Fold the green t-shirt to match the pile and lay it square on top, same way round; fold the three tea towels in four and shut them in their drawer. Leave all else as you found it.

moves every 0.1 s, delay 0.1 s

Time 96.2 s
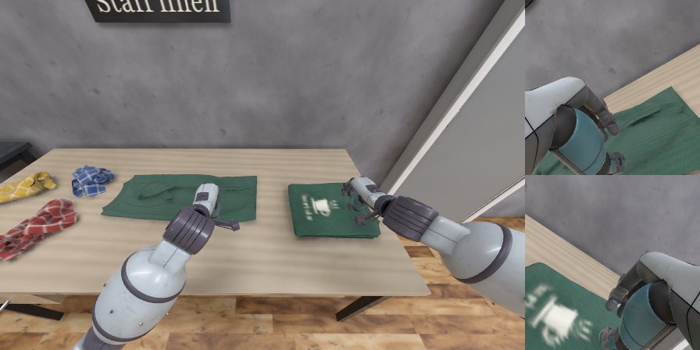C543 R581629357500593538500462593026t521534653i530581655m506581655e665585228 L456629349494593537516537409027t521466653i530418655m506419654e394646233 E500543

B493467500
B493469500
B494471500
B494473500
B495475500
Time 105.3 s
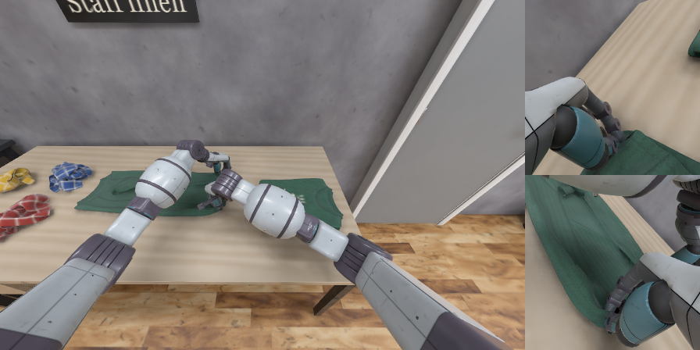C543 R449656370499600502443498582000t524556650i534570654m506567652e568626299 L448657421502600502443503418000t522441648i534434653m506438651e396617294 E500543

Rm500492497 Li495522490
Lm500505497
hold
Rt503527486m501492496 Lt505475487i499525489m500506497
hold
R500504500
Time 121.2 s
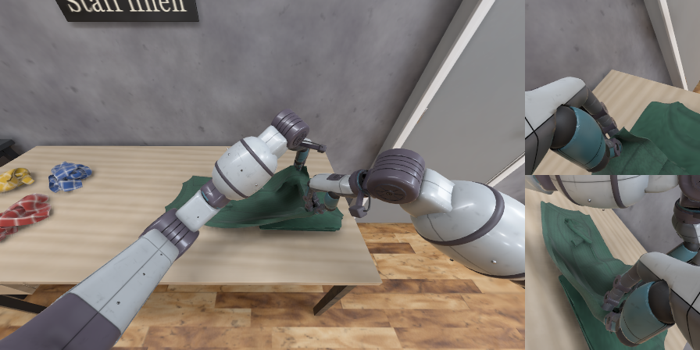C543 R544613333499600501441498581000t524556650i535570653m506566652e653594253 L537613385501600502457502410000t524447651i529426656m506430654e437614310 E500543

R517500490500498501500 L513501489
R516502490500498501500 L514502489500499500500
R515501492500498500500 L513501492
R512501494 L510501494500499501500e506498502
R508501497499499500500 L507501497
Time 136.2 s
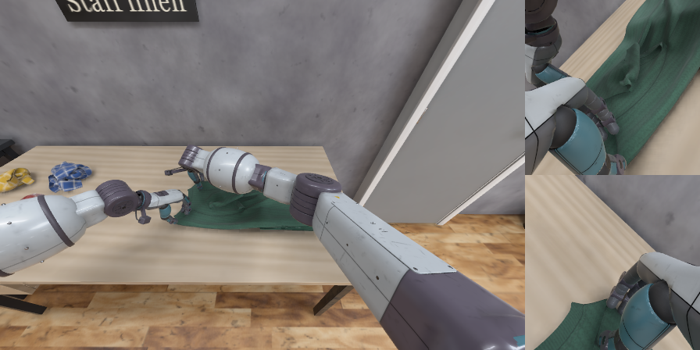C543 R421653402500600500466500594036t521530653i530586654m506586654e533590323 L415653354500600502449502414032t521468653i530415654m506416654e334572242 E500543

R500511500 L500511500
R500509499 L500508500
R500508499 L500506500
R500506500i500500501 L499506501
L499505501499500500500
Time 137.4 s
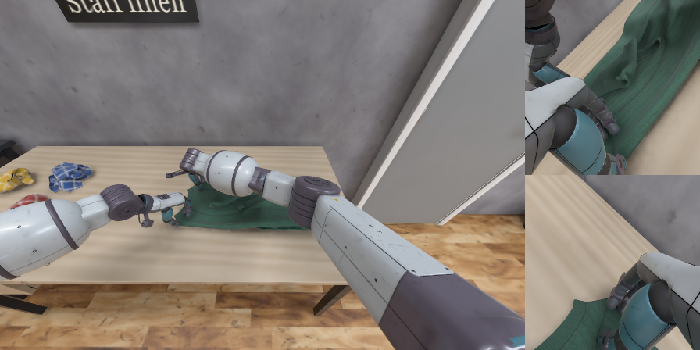C543 R421655402499600501466499594031t521533653i530583654m506585654e533591323 L415656355501600502450502414028t522465653i530418654m506417654e334574243 E500543

R501504499t504535487i500477492m501488496 L500504501t504466487i499523492m501513496
Rt503526489i500483494m501490497 L500502502
R500502498t502519492i499486495m500494499 L500502501t502481492i499516495m500506499
R500503498t502518492i499484494m500495500 L501503501t503480491i500518494m500504499
R501504498t503519492i499482493m500495499 L501503502t503479490i500520493m500504499
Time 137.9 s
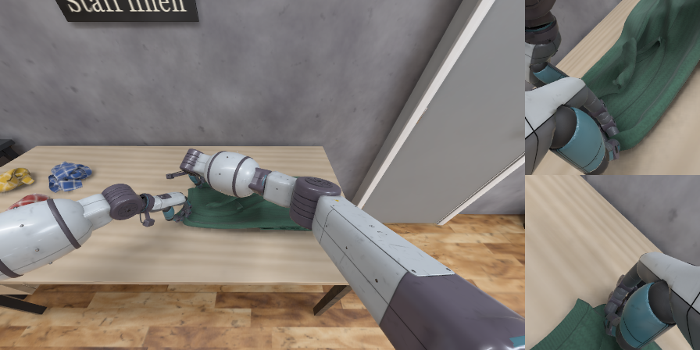C543 R421656401499600500466500594000t522555647i529571652m506572650e533591323 L415657355501600502449502414000t522446648i529427652m506431650e335575244 E500543

Rt503520492i500480493m500494499 L501504502t504478490i500521492m500504499
R501505499t503521491i500479493m500494499 L501504502t504477490m500504500
R501505499t504521490i499479492m500493498 Li501522492
R501505499t504520490i498482492m500492497 L500504502t504476489m500503500
R501505499m501491497 L501505502t505475489i499524491m500504499
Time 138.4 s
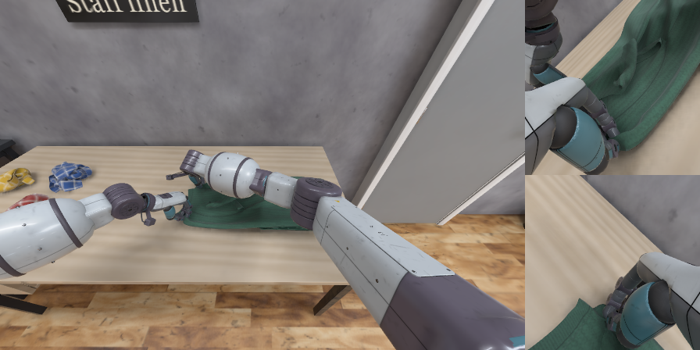C543 R421656401499600501465499594000t521558647i529567652m506570651e534592323 L416656356501600502450502414000t521445648i531428653m506436650e335575244 E500543

R502505500t505521490i501480491 L501505502t505476489
L501504501m500504499
R501506500t505522490 Lt507475488i501525489
Rt504521490i493486494m500490497 Lm501505498
Rt504521490i492489495 L498504501t508474488
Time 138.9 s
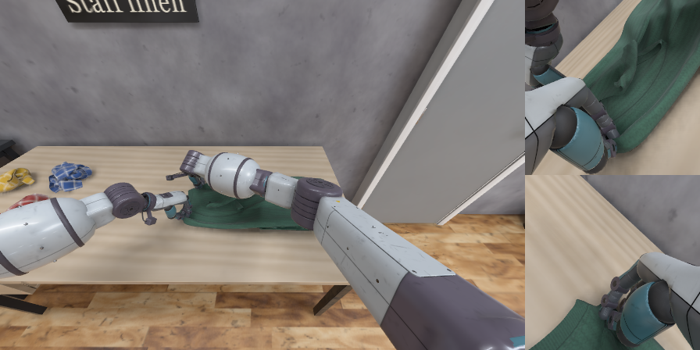C543 R421656400499600501466499594000t522560647i537560651m506571652e534592323 L416656356501600502449502414000t517444649i526429654m506436651e335576245 E500543

R501505501i493487493 Lm501506497
Rt506521489i496482491m501489496
Rt507522489i499480490
Rm502488495 Li503526489
Ri496484492m501487495
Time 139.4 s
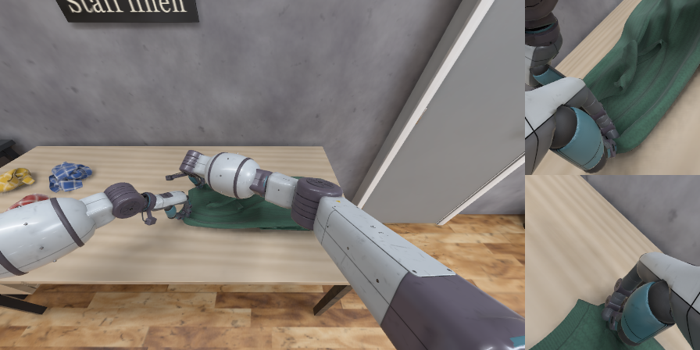C542 R421656400499600501465499594000t519560648i532561652m505571653e534592323 L416656356501600502449502414000t517444649i526428654m506435652e335576245 E500543

Lm500507497
hold
Rt506522489 Lt508474487
Ri494489494 L500504500
R501503501e501497502 L500502500
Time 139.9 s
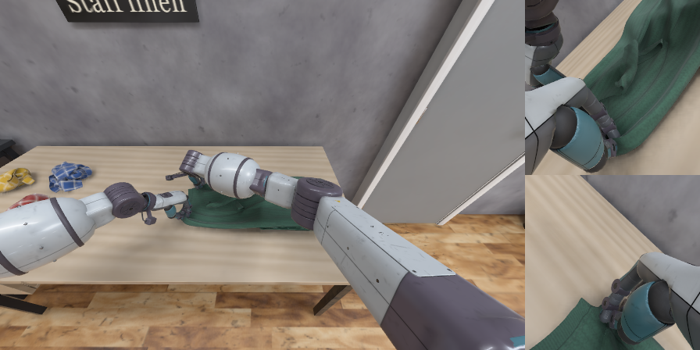C543 R421656400499600501465499594000t519562648i534557651m505571653e534592323 L416656357501600502450502414000t518444649i528429654m505436652e335576245 E500543

R502500501i495488494m502487495e502492504 L500499500
R502496502i496487493e503489505 L501495500t508474487
R502491502i497485492e504487506 L502490500
R501489500t510523489i501484492m501484493e503490505 L503488500
R501487500t511522489m501483492e504492504 L503487500500500501500i501527488
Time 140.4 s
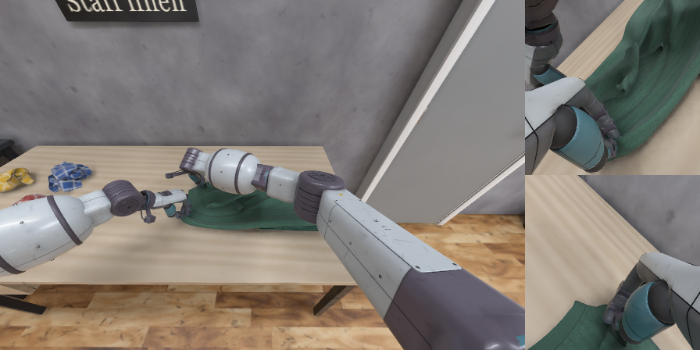C543 R422652400500600500466500594000t515562647i529557651m506574656e536587325 L417652356501600502449502414000t518444649i528429654m505436652e335574244 E500543

R502487500500500502500e507491504 L503488499500500502500
R503487501499500503500t511522489i500485492e510490505 L504487499500500503500m501507496
R505487501499501503500e511493504 L506487499500500503500t506474487
R506490500499501503500e511498503 L507489499499499503500i497525489
R505488501500500503500e512498502 L507488499499499503500
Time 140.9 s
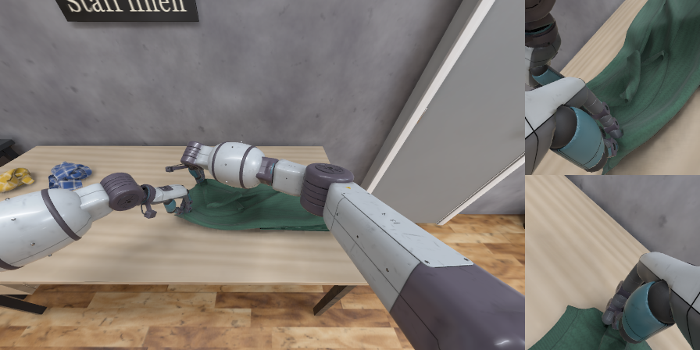C543 R423645400495600500467499594000t515562647i529557651m506573656e541583327 L419645356496600501450499413000t519443649i532431654m506436652e335573246 E500543

R505488501500500503500e511498501 L506489498500500504500t507474487m501508497
R505490500499500503500e511498501 L506490499500500504500
R504492500499500503500m501482492 L506491499t507474487
R504495501 L505494499499500502500m501509495
R503496501500500501500 L503496499i495524489
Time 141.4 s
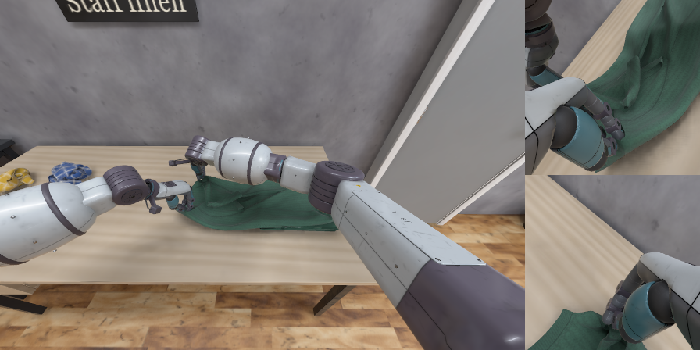C543 R426640400490600499467497594000t515562648i529557651m506573656e546582328 L422640355490600501450496413000t519442649i534432654m506435653e336574249 E500543

L502498500
Lt507474487
Li500526488
hold
hold
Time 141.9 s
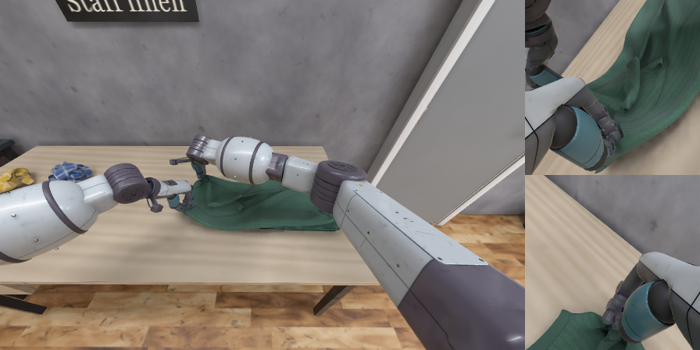C543 R426640401490599499467497594000t515562648i529557651m506573656e547582328 L423640355490599501451496413000t517442649i530432655m506434653e336574249 E500543

hold
Lt508473487m500511495
hold
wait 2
R498502500 L498503500t508473486i498527487
R497505500500500499500 L497505500501500499500m502511494
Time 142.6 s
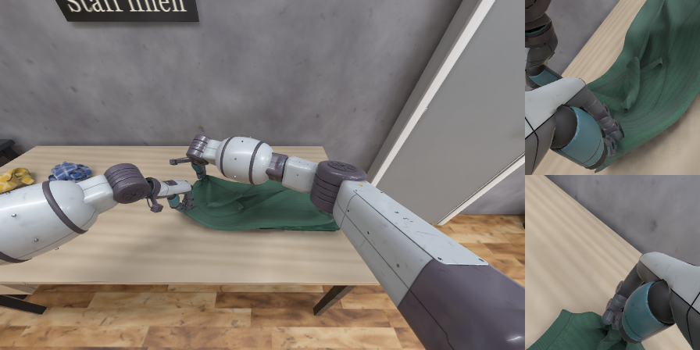C543 R426640401490599499467497594000t515562648i529557651m506573656e547582328 L423640355490600501450496413000t517441649i531431655m505435653e336574249 E500543

R495509499500500497500 L495508500501500497500
R494510499500500496500 L493510500500500496500
R493511499501500496500 L492512500500500496500
R494512500501499497500 L492513500501500496500
R494513499500499497500 L493513500501500496500
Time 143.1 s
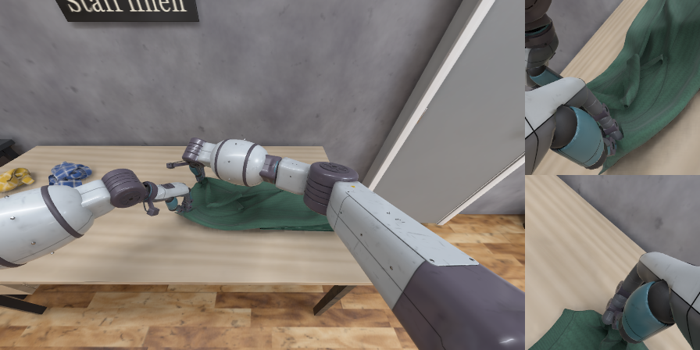C543 R423645400495600500466499594000t515562648i529557651m506573656e541583327 L420645355496600501450499413000t518442649i531431655m506434654e335573245 E500543

R495513500500500496500 L494513500500500496500
R495513499501500497500 L495513501
R496513499501500498500 L495514501500500498500
R497512499 L496513500
R498510499e496501499 L497510500
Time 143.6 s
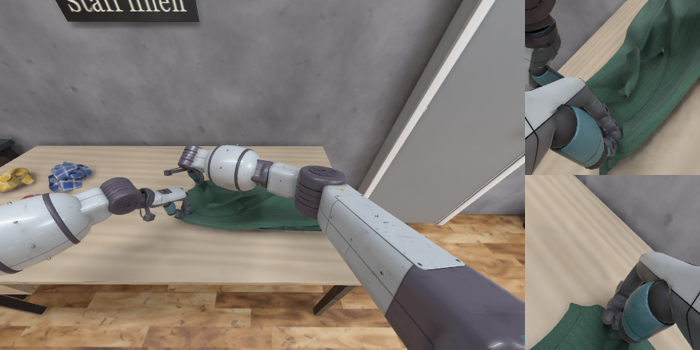C543 R421652400500600500466500594000t515562648i529557651m506573656e535585325 L417652355501600502450502413000t518442649i531431655m506434654e335574243 E500543

R499508499 L498508500
R499505500 L499506501
R500504500
R500502500
hold
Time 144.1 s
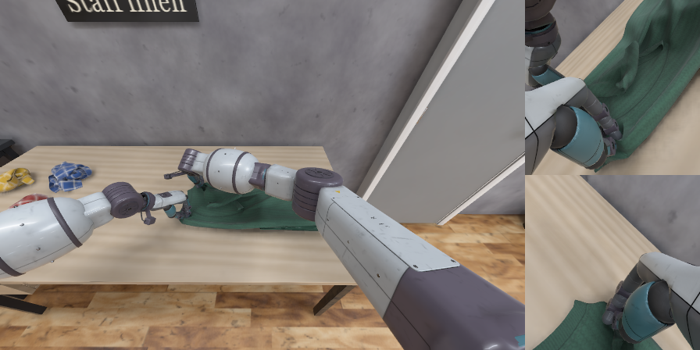C543 R420655400500600500466500594000t515562648i529557651m506573656e534586325 L416655356501600502450502413000t518442649i531431655m506434654e335575244 E500543

hold
R500501501 L499501499
R499501502t509516493i500491495m501485493 Lt507480491i498521491m500508496
Rt507497501i500504501m500494496 L499500498t505499499i499508496m500500499
R499501502t506487505i500511504m500496498 L499500498t504509503i500501499m500497500
R500501502t506480506i500515504m500500498 L498500498t505516504i501497500m500494501
R500501502t508481506i500511503m500499498 Lt506514504i500499500m500496501
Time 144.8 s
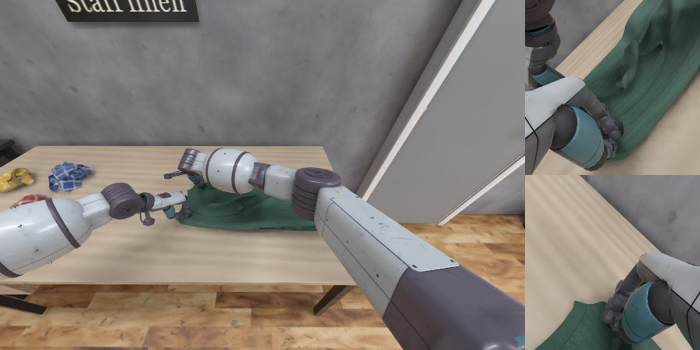C543 R420655401500600500466500594000t515559648i529560652m506571655e533586325 L416655355501600502450502413000t518447651i530430655m506432654e335574243 E500543

R499501502t508481505i500512502m500503499 L499500498t503512502i500495500m500495501
Rt502496500i500503500m500502500 L499500498t500503501i500498500m500498500
R499500501t499498500i500505501m500506501 L498500498t499502500i500496500m500496500
R499500502t499495500i500507501m500509501 Lt499504500i500494500m500493500
Rt499491500i500510500m500513500 L499501499t499508500i500491500m500490500
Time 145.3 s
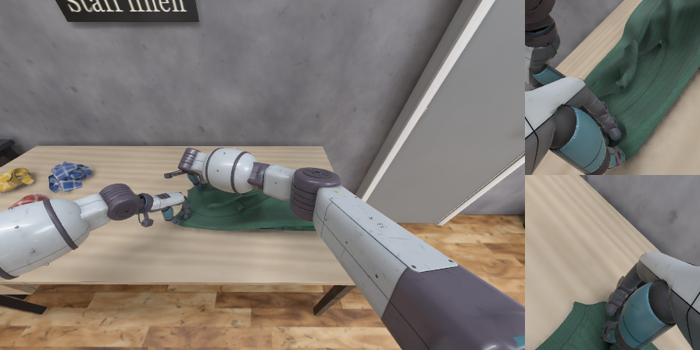C543 R420655401500600500466500594013t522541653i530574655m506575654e532585325 L415655354501600502450502413014t522460654i530425655m506425654e334573242 E500543

R500500500t500492500i500510500m500513500 L500500500m500493500
R500497500i500508500m500505500 L500497500
R500493500t500497500i500506500m500499501 L500492500
R500488500i500501500 L500489499
R500486500i500499500m500498500 L500487499
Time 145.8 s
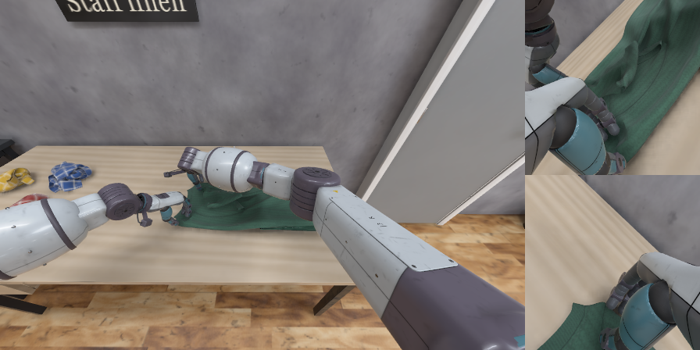C543 R420653402500600500466500594034t521532653i530586654m506586655e533584325 L415653354501600502450502413030t521467654i530417655m505417655e334572241 E500543

R500486500i500498500m500499500 L501487500
R500489500 L500488500
R500494501 L500493500
R500498501
hold
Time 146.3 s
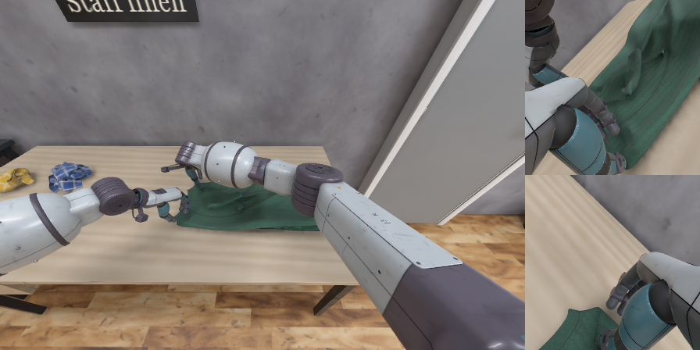C543 R420648402500600500466500594032t521532653i530584654m506585655e534583326 L415648353501600502450502413030t521467654i530417655m506417655e333570241 E500543

hold
R500499499500498500500t500501500i500499500m500499500 L499500502500502500500
R499499498500495500500t500504499i500498499m500498499 L499500503500504500500
R498499498500493500500t500501500i500499500m500499500 L499500504500506500500
R498500497500491500500e505496502 L498500505500507500500
